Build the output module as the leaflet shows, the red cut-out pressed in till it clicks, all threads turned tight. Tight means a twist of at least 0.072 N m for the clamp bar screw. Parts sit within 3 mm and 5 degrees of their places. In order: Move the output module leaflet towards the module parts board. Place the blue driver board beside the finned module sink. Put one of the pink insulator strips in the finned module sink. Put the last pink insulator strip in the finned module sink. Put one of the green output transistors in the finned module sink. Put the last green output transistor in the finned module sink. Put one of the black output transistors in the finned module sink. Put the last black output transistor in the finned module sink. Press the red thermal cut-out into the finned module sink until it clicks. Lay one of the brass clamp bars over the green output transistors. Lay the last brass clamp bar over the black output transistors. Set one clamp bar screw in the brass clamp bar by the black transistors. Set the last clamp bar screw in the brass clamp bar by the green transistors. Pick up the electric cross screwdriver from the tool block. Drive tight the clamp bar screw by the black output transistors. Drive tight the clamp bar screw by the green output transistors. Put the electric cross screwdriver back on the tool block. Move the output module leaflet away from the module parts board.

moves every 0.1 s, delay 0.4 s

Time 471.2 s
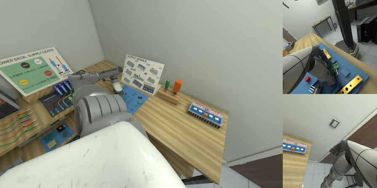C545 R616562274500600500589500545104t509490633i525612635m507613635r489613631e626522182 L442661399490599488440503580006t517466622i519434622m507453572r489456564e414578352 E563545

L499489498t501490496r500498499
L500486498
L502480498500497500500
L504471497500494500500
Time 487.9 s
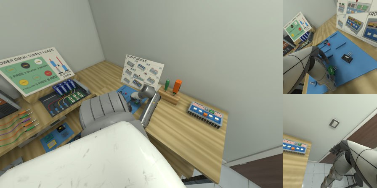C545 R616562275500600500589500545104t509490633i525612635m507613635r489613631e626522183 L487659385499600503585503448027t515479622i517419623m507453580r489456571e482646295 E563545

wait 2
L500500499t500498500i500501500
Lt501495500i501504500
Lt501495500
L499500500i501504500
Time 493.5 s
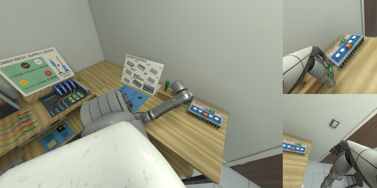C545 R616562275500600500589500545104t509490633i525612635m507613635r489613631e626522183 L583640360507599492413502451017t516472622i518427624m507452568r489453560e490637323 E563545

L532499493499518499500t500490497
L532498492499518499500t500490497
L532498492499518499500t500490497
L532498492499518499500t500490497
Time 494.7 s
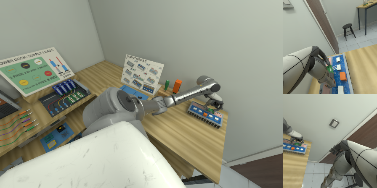C545 R616562274500600500589500545104t509490633i525612635m507613635r489613631e625522183 L625640349498599485405503532017t516472622i518427624m507452568r489453560e524613339 E563545

L511506496500507500500t500490497
L503509497t500490497
L498506499t500490497
Lt500490497
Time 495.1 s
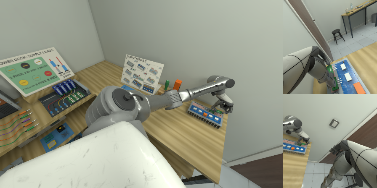C545 R615562274500600500589500545104t509490633i525612635m507613635r489613631e625522183 L638641346495599485417504555017t516472622i518427624m507452568r489453560e541598337 E563545

Lt500490497
L499499499t500490497
Lt500490497
Lt500490497
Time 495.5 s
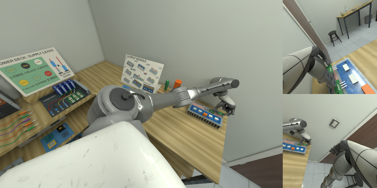C545 R615562274500600500589500545104t509490633i525612635m507613635r489613631e625522183 L642645345493599485420504560017t516472622i518427624m507452568r489453560e547592335 E563545

Lt500490497
Lt500490497
L497498498t500490497
Lt500490497
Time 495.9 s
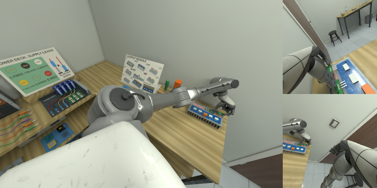C545 R615562274500600500589500545104t509490633i525612635m507613635r489613631e625522183 L642645345494599485420504560017t516472622i518427624m507452568r489453560e547591335 E563545

Lt500490497
L498498499t500490497
Lt500490497
Lt500490497
Lt500490497
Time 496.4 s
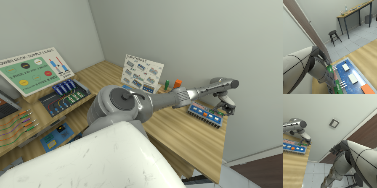C545 R615562274500600500589500545104t509490633i525612635m507613635r489613631e625522183 L642645345494599485420504560017t516472622i518427624m507452568r489453560e547592335 E563545

Lt500490497
Lt500490497
Lt500490497
Lt500490497
Lt500490497
Lt500490497
L498499498t500490497
L498500498500498501500t500490497
L497501498499497501500t500490497
L497502498t500490497
L498502499t500490497
L498502499t500490497
L498502499t500490497
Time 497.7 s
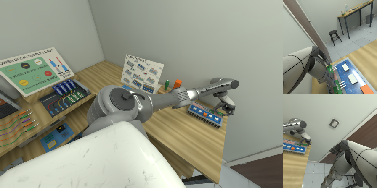C545 R615562274500600500589500545104t509490633i525612635m507613635r489613631e625522183 L642645345493599485419503559017t516472622i518427624m507452568r489453560e547593335 E563545

L498502498t500490497
L498501498t500490497
L498501499t500490497
L498502499t500490497
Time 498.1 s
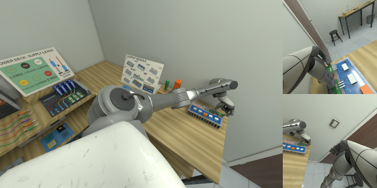C545 R615562274500600500589500545104t509490633i525612635m507613635r489613631e625522183 L641647345493598484419504558017t516472622i518427624m507452568r489453560e546593334 E563545

L498502499t500490497
L498502499501500500500t500490497
L498501498t500490497
L498501498t500490497
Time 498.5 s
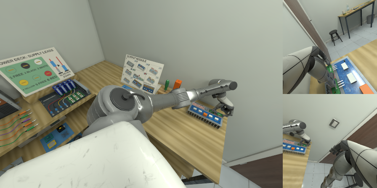C545 R615562274500600500589500545104t509490633i525612635m507613635r489613631e625522183 L641648345493598484419504558017t516472622i518427624m507452568r489453560e547593334 E563545

Lt500490497
Lt500490497
Lt500490497
Lt500490497
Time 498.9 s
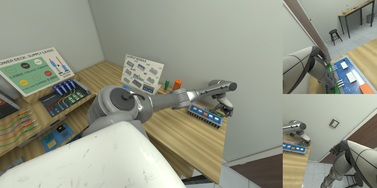C545 R615562274500600500589500545104t509490633i525612635m507613635r489613631e625522183 L641649345493599485419503558017t516472622i518427624m507452568r489453560e547593334 E563545

Lt500495499i500505498
Lt500500501i500501500
Lt500501500i500499500
hold
Lt500502500i500498500
